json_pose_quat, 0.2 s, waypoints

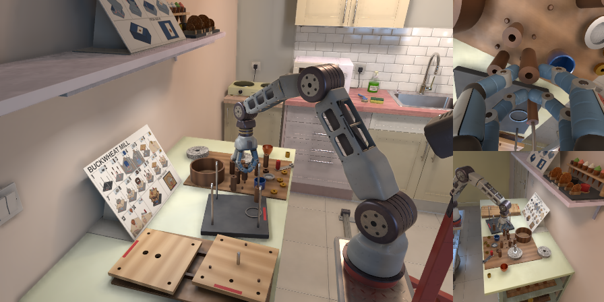R 757 -346 106, -7 12 -99, -86 -51 0, 20, tips 18 -17 147, 18 19 147, -18 6 143, -18 -7 143. Base. Camera 550 812 746, 22 -88 -43, -97 -25 1
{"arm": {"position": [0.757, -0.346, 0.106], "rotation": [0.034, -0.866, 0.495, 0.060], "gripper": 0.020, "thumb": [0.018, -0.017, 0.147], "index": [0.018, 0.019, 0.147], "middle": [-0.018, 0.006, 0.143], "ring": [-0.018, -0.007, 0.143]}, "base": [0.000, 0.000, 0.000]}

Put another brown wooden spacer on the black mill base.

{"arm": {"position": [0.765, -0.332, 0.156], "rotation": [0.033, -0.879, 0.472, 0.061], "gripper": 0.005, "thumb": [0.018, -0.009, 0.144], "index": [0.018, 0.005, 0.142], "middle": [-0.018, 0.005, 0.142], "ring": [-0.018, -0.006, 0.143]}}
